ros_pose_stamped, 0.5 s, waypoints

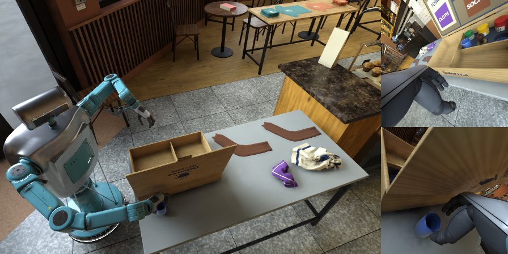R 675 -107 94, 5 13 -99, 35 93 14, 56, tips 15 11 125, 21 82 126, 4 83 125. L 409 347 158, 0 0 -100, -100 3 0, 40, tips 15 -19 124, 21 -74 125, 4 -74 125. Base. Camera 985 -565 1162, -21 68 -70, 96 28 -2
right_pose: {position: {x: 0.6752, y: -0.1071, z: 0.0942}, orientation: {x: 0.181, y: 0.981, z: 0.069, w: 0.012}}
right_gripper: {position: 0.0564}
right_thumb: {thumb_x: 0.0152, thumb_y: 0.0111, thumb_z: 0.1246}
right_index: {index_x: 0.0211, index_y: 0.0822, index_z: 0.1256}
right_middle: {middle_x: 0.0038, middle_y: 0.0828, middle_z: 0.1252}
left_pose: {position: {x: 0.4088, y: 0.3469, z: 0.1579}, orientation: {x: 0.695, y: -0.719, z: -0.001, w: 0.000}}
left_gripper: {position: 0.0401}
left_thumb: {thumb_x: 0.0151, thumb_y: -0.0188, thumb_z: 0.1242}
left_index: {index_x: 0.0215, index_y: -0.0737, index_z: 0.1252}
left_middle: {middle_x: 0.0036, middle_y: -0.0742, middle_z: 0.1253}
base: {forward: 0.0000, left: 0.0000, turn_left: 0.000}

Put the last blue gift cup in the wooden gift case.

right_pose: {position: {x: 0.6748, y: -0.1051, z: 0.0899}, orientation: {x: 0.186, y: 0.980, z: 0.065, w: 0.014}}
right_gripper: {position: 0.0627}
right_thumb: {thumb_x: 0.0152, thumb_y: 0.0081, thumb_z: 0.1246}
right_index: {index_x: 0.0211, index_y: 0.0862, index_z: 0.1256}
right_middle: {middle_x: 0.0038, middle_y: 0.0858, middle_z: 0.1252}
left_pose: {position: {x: 0.4087, y: 0.3469, z: 0.1579}, orientation: {x: 0.695, y: -0.719, z: 0.000, w: 0.000}}
left_gripper: {position: 0.0399}
left_thumb: {thumb_x: 0.0151, thumb_y: -0.0180, thumb_z: 0.1243}
left_index: {index_x: 0.0215, index_y: -0.0730, index_z: 0.1252}
left_middle: {middle_x: 0.0037, middle_y: -0.0736, middle_z: 0.1254}
base: {forward: 0.0001, left: 0.0000, turn_left: 0.000}
